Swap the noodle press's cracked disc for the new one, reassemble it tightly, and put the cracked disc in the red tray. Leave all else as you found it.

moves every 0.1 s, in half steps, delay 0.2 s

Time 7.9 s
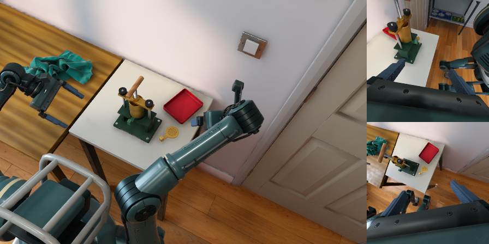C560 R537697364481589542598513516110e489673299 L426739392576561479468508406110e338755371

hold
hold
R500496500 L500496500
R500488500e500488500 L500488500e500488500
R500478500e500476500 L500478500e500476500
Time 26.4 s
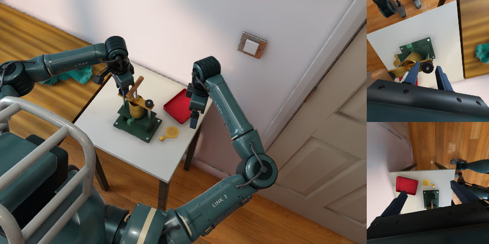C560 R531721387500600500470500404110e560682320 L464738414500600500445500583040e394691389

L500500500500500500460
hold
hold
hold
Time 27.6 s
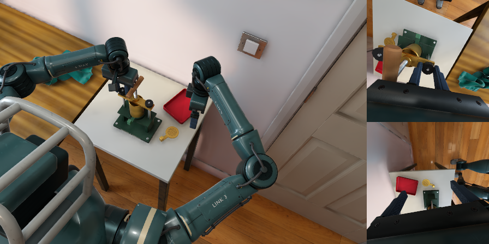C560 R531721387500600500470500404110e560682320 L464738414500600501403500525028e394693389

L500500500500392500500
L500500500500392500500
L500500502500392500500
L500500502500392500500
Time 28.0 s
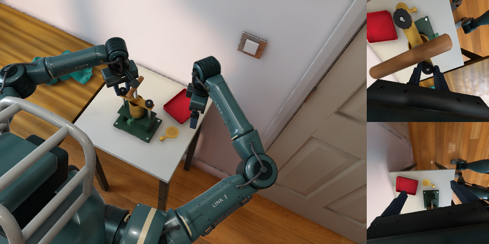C560 R531721387500600500470500404110e560682320 L464738414500600501416500446028e394694389

L500500500500392498500
L500500500500392498500
L500500500500392500500e502512498
L500500500500392500500
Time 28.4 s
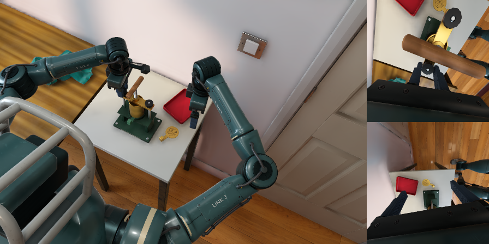C560 R531721387500600500470500404110e560682320 L464738414500600501482501402028e395695388

L500500500500392498500
L500500500500390498500
L500500500500390498500
L500498500500392500500e498494500
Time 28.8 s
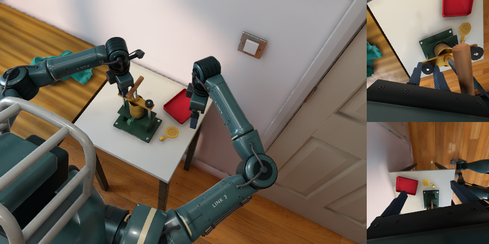C560 R531721387500600500470500404110e560683320 L464738414499600501559501419028e395697388

L500498500500392498500
L500500500500392498500
L500498500500392500500
L500498500500392498500
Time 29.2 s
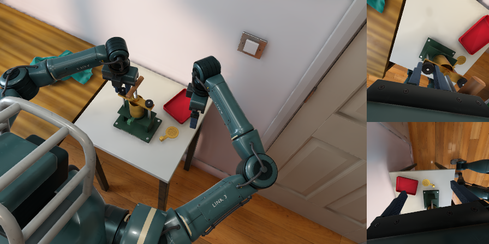C560 R531721387500600500470500404110e560682320 L464738414500600501599501489028e395697388

L500498500500392498500e498494502
L500498500500392500500
L500498500500392500500e498496500
L500498500502392498500
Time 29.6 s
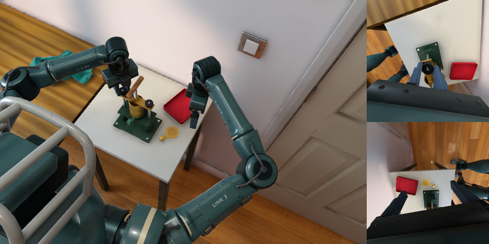C560 R531721387500600500470500404110e560683320 L464738414499600500576500565028e396697388

L500498500502400500500
L500498500502436500500
hold
hold
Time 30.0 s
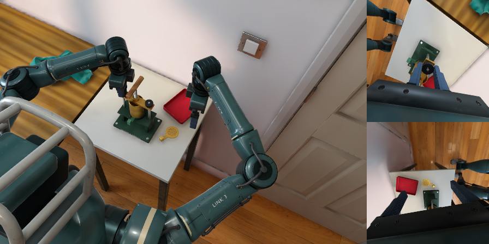C560 R531721387500600500470500404110e560682320 L464738414499600500508500600028e396698388

hold
L500500500502498500510
L500500500502504500500
L500500500500542500500
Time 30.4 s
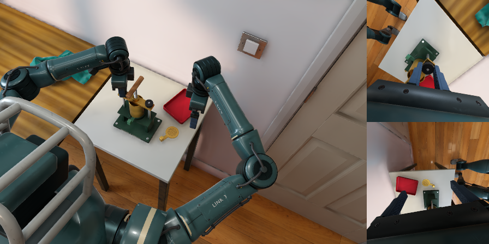C560 R531721387500600500470500404110e560683320 L464738414499600500498500600028e396698388

L500500502500584500500
L500500502500604500500
L500500500500608500500
L500500500500608500500
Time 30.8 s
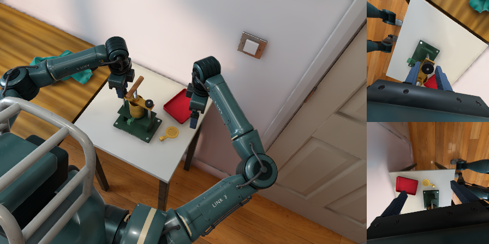C560 R531721387500600500470500404110e560683320 L464738414500600500528500596038e395697388

L500500500500608500500
L500500500500608500500
L500500500500608500500
L500500500500608500500
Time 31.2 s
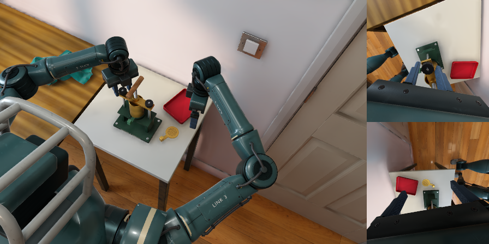C560 R531721387500600500470500404110e560683320 L464738414500600500589500545038e395695388

L500500500500606500500
L500500500500606500500
L500500500500608500500
L500500500500608500500
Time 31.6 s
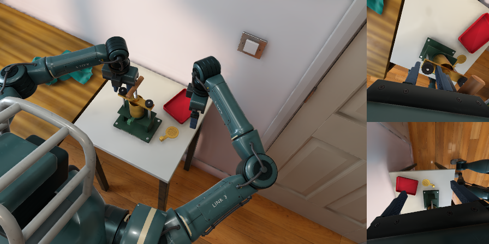C560 R531721387500600500470500404110e560683320 L464738414499600500594501466038e395694389

L500500500500608500500
L500498500500608500500
L500498500500608500500
L500500500500608500500
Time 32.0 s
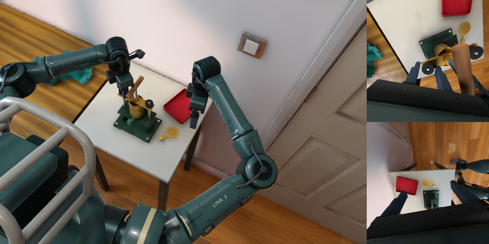C560 R531721387500600500470500404110e560683320 L464738414499600500540501408038e395692389

L500502500500606500500
L500500500500606500500
L500500500500608500500
L500500500500608500500
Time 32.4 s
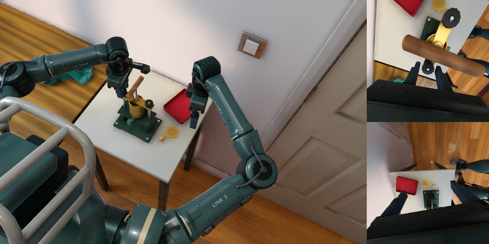C560 R531721387500600500470500404110e560683320 L464738414500600501461500408038e394691389

L500500500500608500500
L500500500500608500500
L500500500500608500500
L500500500500608500500
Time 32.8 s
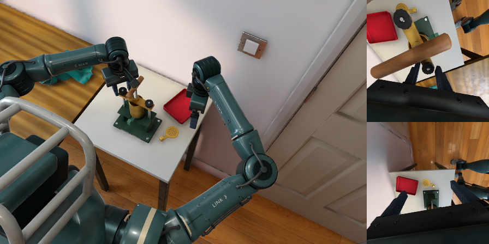C560 R531721387500600500470500404110e560683320 L464738414500600501406500466038e394691389

L500500500500606502500
L500500500500606502500
L500500500500602500462
L500500500500568500500
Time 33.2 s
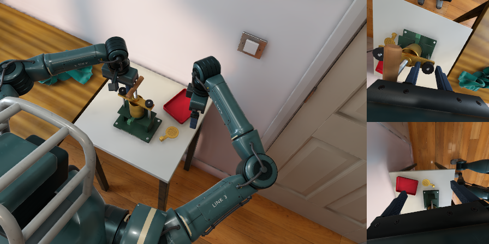C560 R531721387500600500470500404110e560683320 L464738414500600500410500544038e394690389

L500500500500522500500
L500500500500464500500
L500500500500416500500
L500500500500396500500
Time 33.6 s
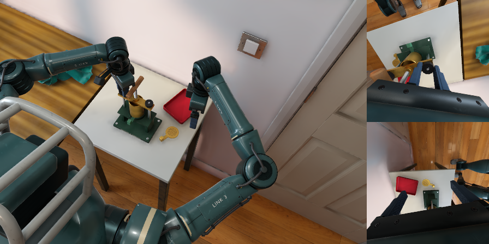C560 R531721387500600500470500404110e560683320 L464738414500600500442500582028e394689389

L500500500500392500500
L500500500500392500500
L500500500500392500500
L500500500500392500500
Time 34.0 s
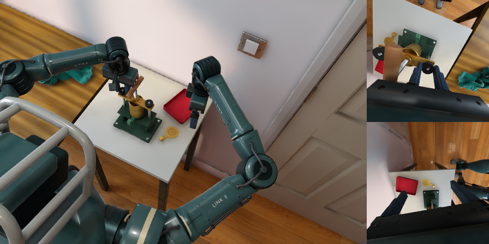C560 R531721387500600500470500404110e560683320 L464738414500600500403499525028e394690389

L500500500500392498500
L500500500500392498500
L500500500500392500500
L500500500500392500500e504510500
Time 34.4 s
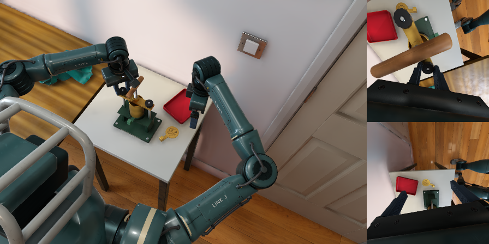C560 R531721387500600500470500404110e560683320 L464738414500600500416500446028e394690389

L500500500500392498500
L500500500500392500500
L500500500500390500500
L500500500502390500500
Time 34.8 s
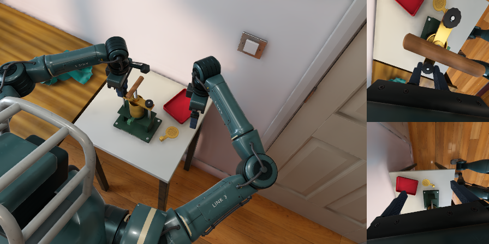C560 R531721387500600500470500404110e560682320 L464738414500600500481500402028e394692389

L500500502500392500500
L500500502500392500500
L500500502502392500500
L500500502502392500500
